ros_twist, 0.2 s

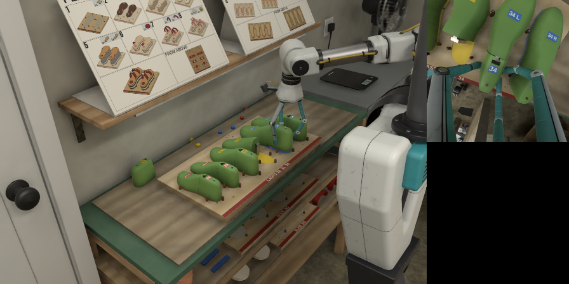R 493 -404 68, 5 0 -100, -10 -100 0, 40, tips 0 -48 199, 16 8 198, -9 9 198. Base. Camera -147 606 785, 59 -61 -53, -74 -67 -5

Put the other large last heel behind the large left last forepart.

twist: {linear: {x: -0.002, y: -0.002, z: -0.018}, angular: {x: 0.00, y: 0.00, z: 0.00}}
gripper: {position: 0.025}
thumb: {thumb_x: 0.000, thumb_y: -0.022, thumb_z: 0.001}
index: {index_x: -0.004, index_y: 0.012, index_z: 0.003}
middle: {middle_x: 0.000, middle_y: 0.025, middle_z: 0.010}
cmd_vel: {linear: {x: 0.000, y: 0.000}, angular: {z: 0.00}}
